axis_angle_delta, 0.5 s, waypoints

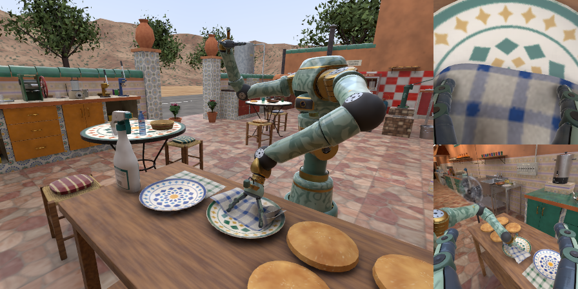R 367 -93 1307, -8 99 -7, 100 8 2, 83, tips 0 -50 96, 0 49 97. L 393 376 814, 41 40 -82, 70 -71 0, 83, tips 0 52 95, 0 -50 96. Camera 509 889 1167, -8 -96 -28, -100 8 0

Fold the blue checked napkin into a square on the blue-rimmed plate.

right position: 0.0 0.0 0.0; rotation: -0.99 0.10 -0.08 0.1
left position: 0.9 0.9 -0.2; rotation: -0.74 -0.61 -0.30 0.3; thumb: 0.0 -0.2 0.1; index: 0.0 0.1 0.1
